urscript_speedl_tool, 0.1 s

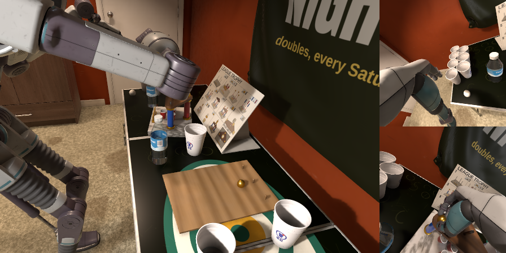R -70 446 1152, 0 100 2, 97 0 23, 17, tips 23 39 153, 34 76 154, 8 76 155. L -417 340 1364, 1 100 3, -69 3 -72, 119, tips 21 14 152, 30 -130 154, 6 -130 154. Base. Camera 624, 2 52 86, 100 -5 0

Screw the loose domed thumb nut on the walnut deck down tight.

speedl(in_tool([0.005, -0.004, 0.001, 0.01, -0.04, 1.97]), a=5) # right
rq_move(251) # right
set_thumb([0.000, 0.000, 0.000]) # right
set_index([0.000, 0.000, 0.000]) # right
set_middle([0.000, 0.000, 0.000]) # right
speedl(in_tool([0.000, 0.000, 0.000, 0.00, 0.00, 0.00]), a=5) # left
rq_move(0) # left
set_thumb([0.000, 0.000, 0.000]) # left
set_index([0.000, 0.000, 0.000]) # left
set_middle([0.000, 0.000, 0.000]) # left
set_base([0.000, 0.000, 0.00])
